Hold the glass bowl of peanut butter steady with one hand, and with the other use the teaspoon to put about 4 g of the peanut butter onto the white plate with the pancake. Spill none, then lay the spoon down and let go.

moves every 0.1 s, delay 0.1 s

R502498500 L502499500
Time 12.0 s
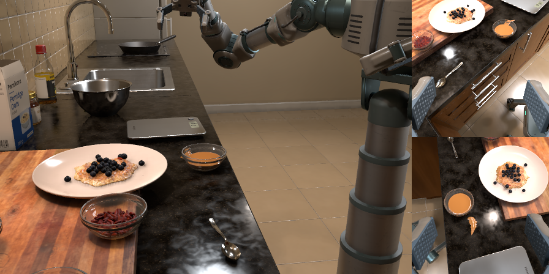C519 R485523517492563422400493504096e521549601 L562526403429551550561508579096e656555380

B501501496
B503504485
B505508471
B507512457
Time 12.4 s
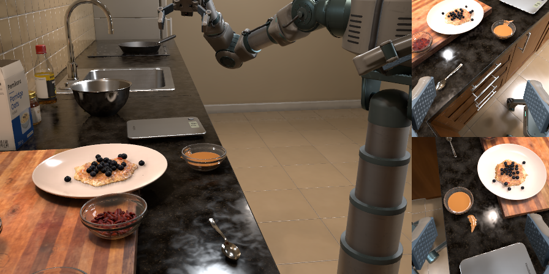C519 R486523521490562423401493507096e523549602 L559526404431551552564508577096e653555379

B510515446
B512517437
B513518432
B513519429
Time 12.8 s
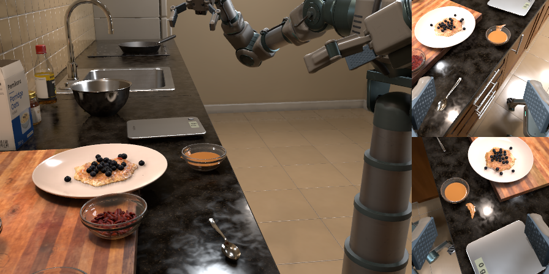C519 R492522534477563426403493525096e540549608 L543526407441551563576508565096e635555367

B513518430
R501499501 L501498501 B512517434
B511515441
B509513451
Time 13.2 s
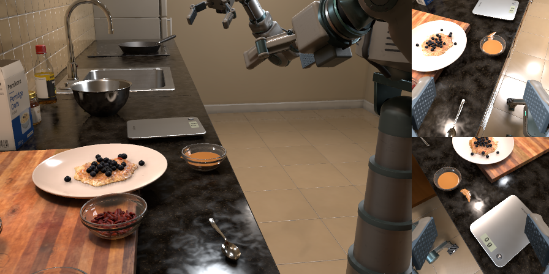C519 R502522549462562432411493544096e565549612 L526526414456551574588508547096e605555356

B507510463
B504506477
hold
hold
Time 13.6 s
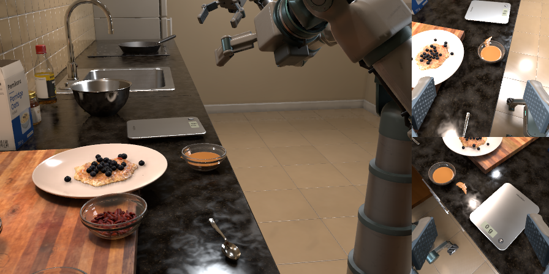C519 R507522555455563436415493553096e579549612 L518526418463551578592508538096e589555353

hold
hold
hold
hold
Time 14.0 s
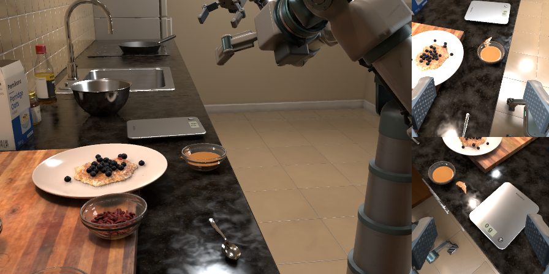C519 R507522556455563436415493553096e579549612 L518526419463551578592508539096e589555353

hold
R502499499500500500495
R501505498 L501501498498500499500
R501514496501499499481 L500504497494500498493
R500527494501498497500 L498509496490500496500
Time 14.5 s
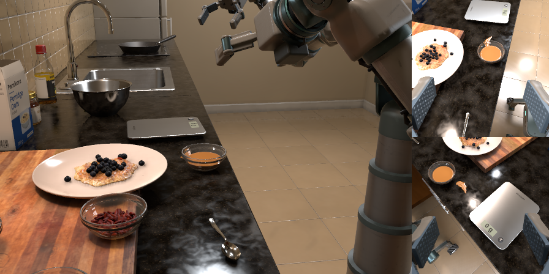C519 R507524556456563436415493553091e580550611 L518526419463552577592508539096e588555353

R500538492501497496477 L497512495486500495490
R500543490502497496500 L497514495484500494500
R499543488502497496481 L497515495483500493494
R497539482502496495500 L497515494483501493500
